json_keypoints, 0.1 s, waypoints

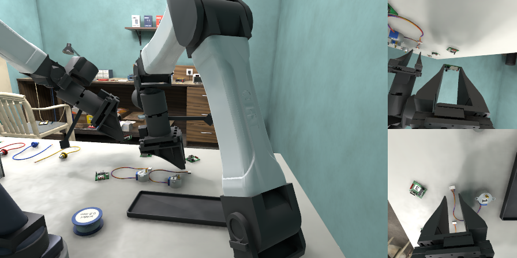R 364 -111 829, 7 -14 -99, -98 -21 -4, 28. L 414 95 866, 39 -72 -57, 87 50 -4, 34. Camera -183 -252 1092, 94 19 -29, 21 -98 2
{"right": {"points": [356.2, -93.9, 947.5, 387.6, -105.9, 829.9, 341.2, -116.1, 828.1]}, "left": {"points": [367.6, 181.6, 934.6, 437.7, 108.2, 865.2, 391.1, 81.4, 867.3]}}

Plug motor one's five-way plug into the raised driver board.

{"right": {"points": [356.3, -94.2, 945.9, 387.9, -106.0, 828.3, 341.6, -116.7, 826.5]}, "left": {"points": [368.2, 181.0, 934.7, 434.2, 105.8, 864.7, 395.5, 83.4, 866.6]}}
